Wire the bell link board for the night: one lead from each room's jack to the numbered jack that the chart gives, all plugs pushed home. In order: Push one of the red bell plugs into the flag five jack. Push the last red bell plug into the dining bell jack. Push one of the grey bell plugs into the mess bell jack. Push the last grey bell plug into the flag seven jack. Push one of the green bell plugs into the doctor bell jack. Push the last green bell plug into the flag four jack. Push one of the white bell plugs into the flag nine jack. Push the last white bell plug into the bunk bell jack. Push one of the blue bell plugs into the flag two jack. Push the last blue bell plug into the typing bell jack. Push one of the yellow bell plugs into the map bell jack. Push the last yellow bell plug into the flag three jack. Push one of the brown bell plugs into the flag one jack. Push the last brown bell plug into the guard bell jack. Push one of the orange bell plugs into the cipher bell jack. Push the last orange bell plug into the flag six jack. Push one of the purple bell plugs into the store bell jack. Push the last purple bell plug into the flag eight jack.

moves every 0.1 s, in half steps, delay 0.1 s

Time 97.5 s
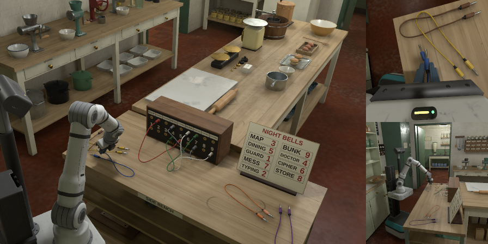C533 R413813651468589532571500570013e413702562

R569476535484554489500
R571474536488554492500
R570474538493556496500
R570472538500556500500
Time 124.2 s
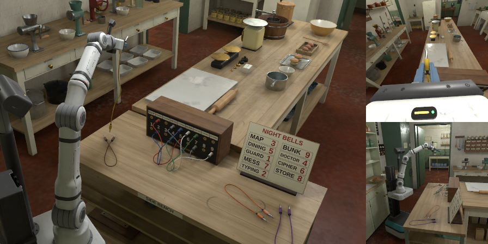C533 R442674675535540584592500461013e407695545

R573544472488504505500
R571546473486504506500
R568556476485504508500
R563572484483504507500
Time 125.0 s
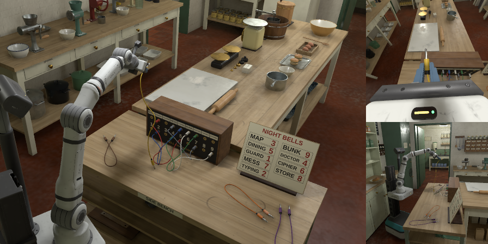C533 R465707671535562571590500455013e412696546

R492628527481506509500
R491626529483504509500
R492626527482504511500
R490626526482504511500
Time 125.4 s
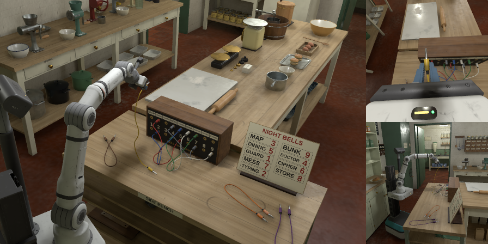C533 R463734677533573560588500452013e414699554

R490626526483506509500
R492626527483506509500
R492624527483504509500
R493616525484504510500
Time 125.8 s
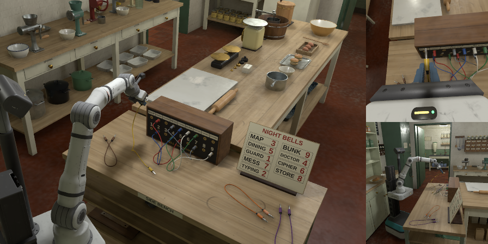C533 R461758682530581550586500449013e416703562

R496596522488504507500
R499574518492502506500
R504556516495500503500
R507546512498500501500
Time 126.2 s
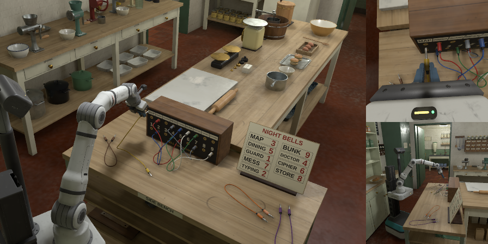C533 R461779687526586543585500447013e419711574

R509540513
R508540515
R510540516
R509536513
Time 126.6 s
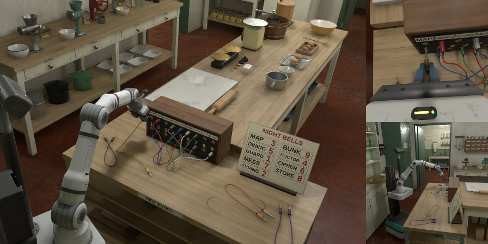C533 R463787690526587542585500447013e421714579

R506520508
R501506502
hold
hold
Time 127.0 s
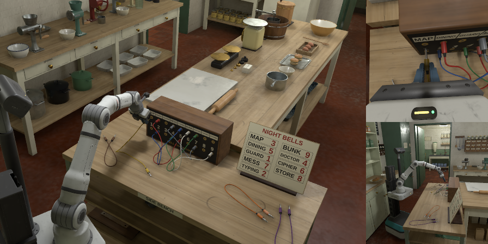C533 R463790691526587542585500447013e421716580

R502500507
R507500512499500502500
R509500517
R510500516
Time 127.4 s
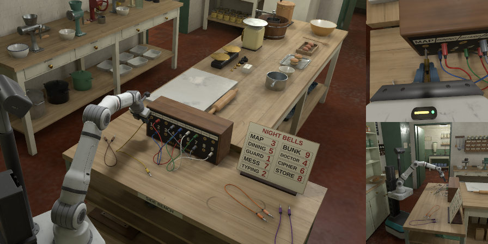C533 R465790694526587542585501447013e422718582

R511500518
R514498523
R517502526
R517502528
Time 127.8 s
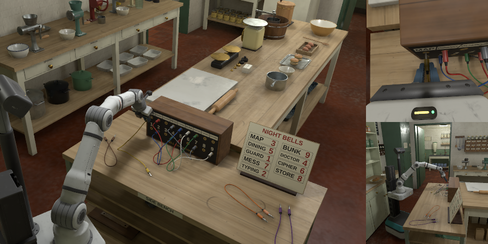C533 R467790697525587542585500447013e424722586

R519502529
R519502533
R514502523
hold
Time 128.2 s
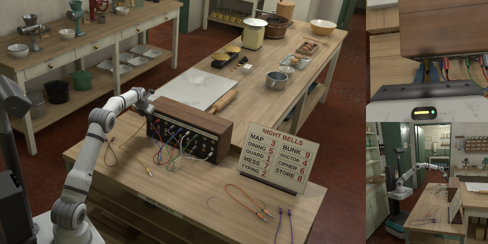C533 R469790700525588540585500447013e426726590

hold
R505502510505500497514
R501502502
R500500500
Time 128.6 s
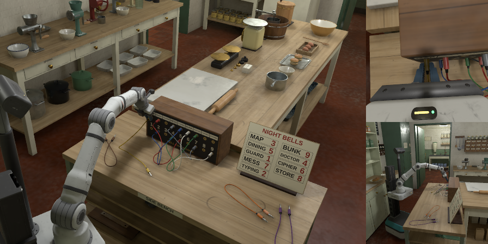C533 R469790701525588541585500447018e425725589

R499496498
R493474494
R490458484
R475452457500502500500
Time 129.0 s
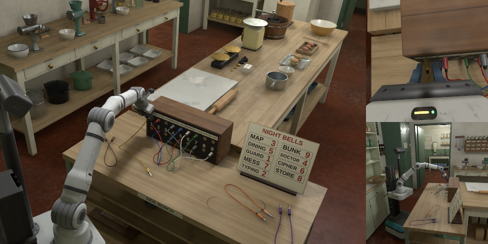C533 R468786699526587542585500447027e424722587

R462458430501508498500
R470466418501526498500
R488476421501546498500
R504494432501558496500
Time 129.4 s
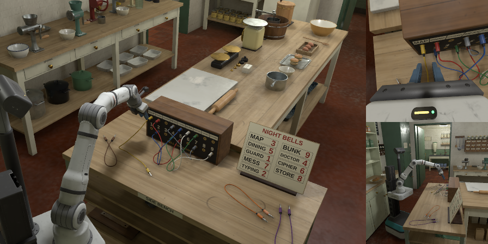C533 R463779684534586538574500433027e418710574

R508510440501562496500
R510520445501560496500
R512524447502560494500
R512526445502560494500
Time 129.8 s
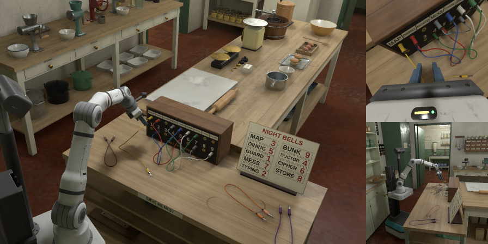C533 R465782672549584521539500408027e415708572

R510528447502560494500
R508532444499560496500
R508532446499560496500
R510532447497560495500
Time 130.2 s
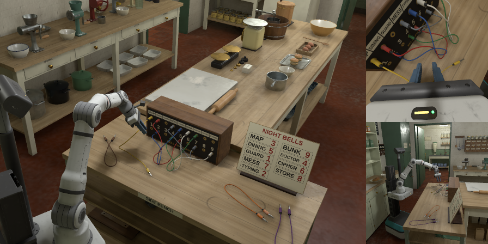C533 R467788660556583498496500400027e414710575

R510532447497560495500
R508532446497560495500
R508532444497560495500
R508532446497560495500
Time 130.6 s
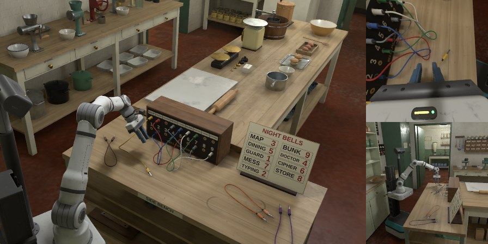C533 R469795649553580473454500411027e417715580

R508530446497560495500
R508530446495560496500
R508532446494558498500
R507538450494556498500
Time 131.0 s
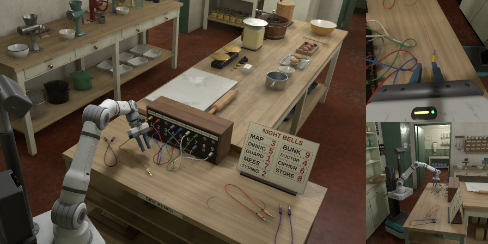C533 R470802637538578451421500439027e422720584

R506542454497552497500
R503550468497536497500
R501552484498518499500
R499534496
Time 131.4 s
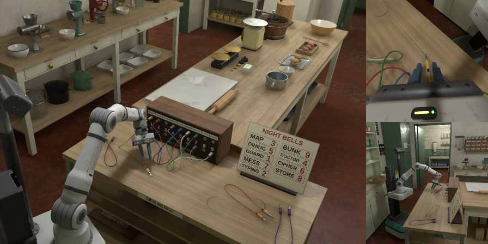C533 R471812630524577440407500462027e428725588

R500512500
hold
hold
R501512496500492500500
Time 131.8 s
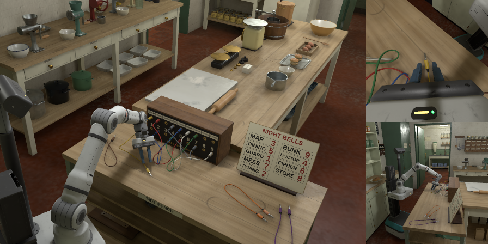C533 R471814630524577440407500463027e428725588

R503526490500486500500
R503534489500486500500
R505536491500488500500
R504534493500492500500
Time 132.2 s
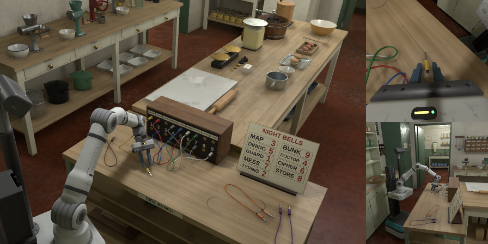C533 R472820629530577443411500454027e428725588

R502528494
R501520498
R500514500
hold
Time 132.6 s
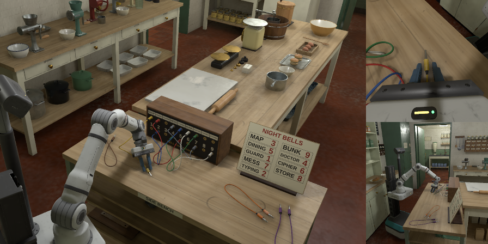C533 R472824628531576443412500453027e428727589

R500506500
hold
hold
R500504500
R500502500501500502474
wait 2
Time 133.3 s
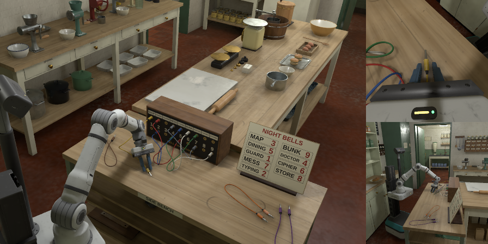C533 R473824628530577444412500453020e428727589

R498502499500500500500
hold
hold
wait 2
R498480499499498502500
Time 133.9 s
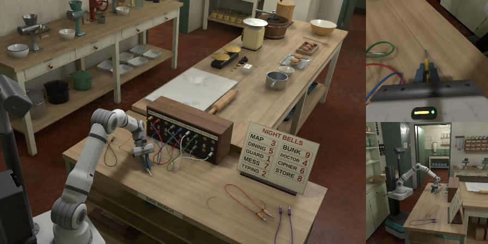C533 R473825628531577444412501453013e428727589

R499458502499494502500
R503444509500480500500
R507442519501466498500
R507442527500454500500
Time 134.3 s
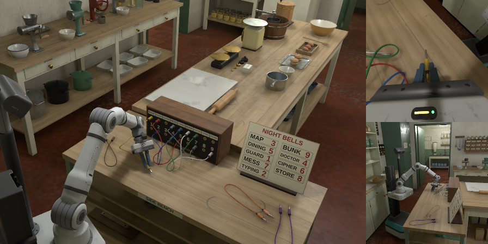C533 R473816630536577447417500444013e425721585

R508440530500446500500
R509440532500442500500
R509440534500442500500
R509440534500442500500
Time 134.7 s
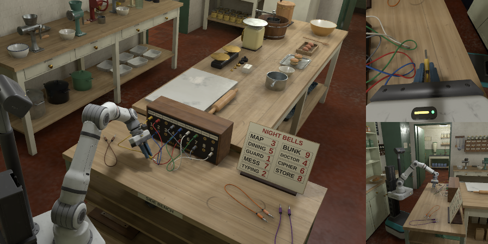C533 R475804636553577464445500417013e419713577

R509440534502442501500
R509442534502442501500
R508444536502442501500
R509450538500442500500
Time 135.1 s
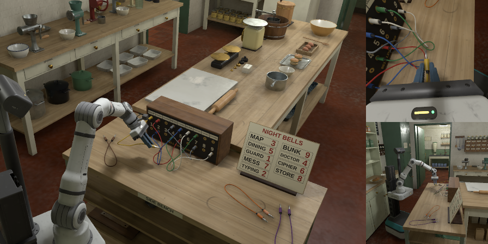C533 R476791643563577490484500401013e416705567

R509452540500442500500
R508456542502442501500
R507460546502442501500
R510468549502442501500
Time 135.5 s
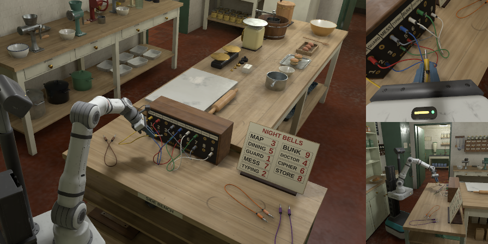C533 R478781652562577517526500404013e415701559

R511478553502442501500
R511488560500442500500
R510498564500442500500
R512512564502444501500
